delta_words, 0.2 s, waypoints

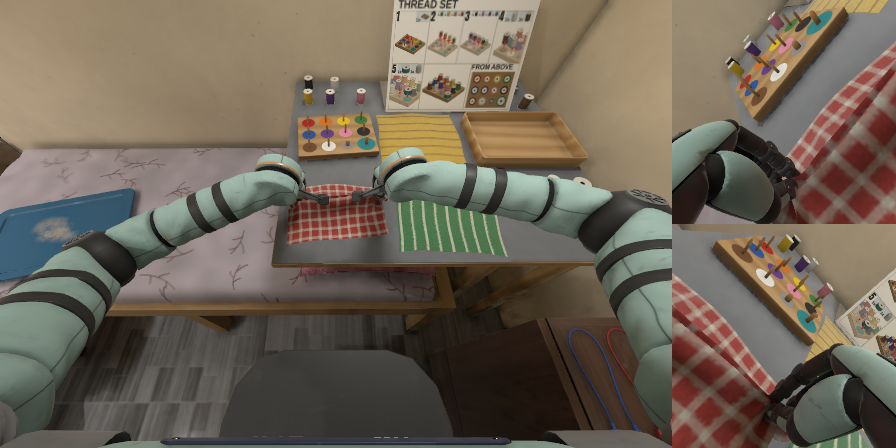R 102 490 386, 0 100 0, -1 0 100, 0, tips 14 41 101, 18 51 106, 2 45 104. L -88 504 387, 0 100 0, 1 0 -100, 0, tips 13 -42 99, 19 -48 106, 3 -47 103. Base. Head 0 50. Camera 544, 0 85 53, 100 0 0

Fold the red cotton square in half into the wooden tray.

R right 1 up 12 tipaway 0t504526483i498474487m502489493 L left 1 up 20 tipaway 0t504477486i497526486m500508496 B500500500
